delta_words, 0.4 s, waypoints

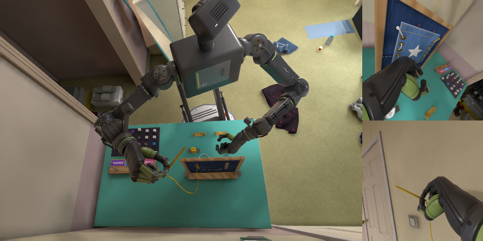R -106 548 102, 91 29 -31, -4 -67 -74, 0, tips 19 37 106, 19 52 108, 6 45 63, -10 43 56, -22 42 51. L 34 1001 317, -85 44 28, 30 -4 95, 6, tips 17 -32 106, 18 -62 108, 7 -43 74, -10 -40 66, -21 -39 59. Base. Camera 1206, -13 91 41, 99 14 0

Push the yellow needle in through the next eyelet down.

R right 16 down 100 near 6 tipnear 4 ccw 10 tipleft 8t498508495i502490493m500500500r500500500l501499501 L left 17 down 9 near 9 tipnear 16 cw 6 tipright 3 open 1t500500500i500500500m500500500r500500500l500500500 B500500500
